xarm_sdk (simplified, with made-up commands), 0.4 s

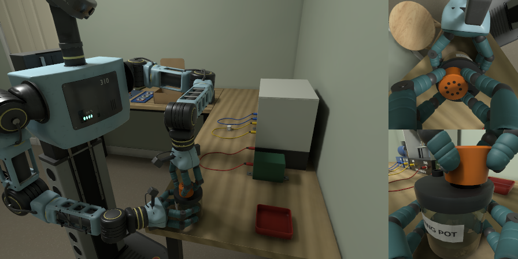R 439 8 840, 51 85 -13, 86 -51 1, 75, tips 19 -45 131, 19 47 132, -19 47 131, -19 -45 132. L 446 -3 921, 0 0 -100, -90 44 0, 19, tips 19 17 129, 19 -18 130, -19 -16 130, -19 17 130. Base. Camera 774 -462 1364, -49 77 -42, 85 52 -4
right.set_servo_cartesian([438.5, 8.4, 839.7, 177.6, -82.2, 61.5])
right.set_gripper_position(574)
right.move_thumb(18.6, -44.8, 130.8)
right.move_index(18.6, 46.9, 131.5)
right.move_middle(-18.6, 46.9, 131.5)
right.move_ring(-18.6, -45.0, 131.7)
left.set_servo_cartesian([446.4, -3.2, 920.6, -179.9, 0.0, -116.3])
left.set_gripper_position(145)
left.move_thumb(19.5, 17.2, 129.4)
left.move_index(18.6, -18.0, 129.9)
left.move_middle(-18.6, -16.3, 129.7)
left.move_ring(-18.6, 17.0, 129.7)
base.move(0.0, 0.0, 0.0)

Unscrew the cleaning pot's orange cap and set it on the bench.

right.set_servo_cartesian([438.5, 8.5, 839.4, 178.1, -82.3, 60.9])
right.set_gripper_position(462)
right.move_thumb(18.6, -3.8, 120.8)
right.move_index(18.6, -16.1, 107.5)
right.move_middle(-18.6, -15.1, 107.5)
right.move_ring(-18.6, 15.1, 108.7)
left.set_servo_cartesian([446.2, -3.5, 922.3, -179.8, -0.3, -60.7])
left.set_gripper_position(30)
left.move_thumb(18.6, 1.1, 122.3)
left.move_index(18.6, 10.0, 115.9)
left.move_middle(-18.6, 8.8, 116.7)
left.move_ring(-18.6, -10.0, 116.7)
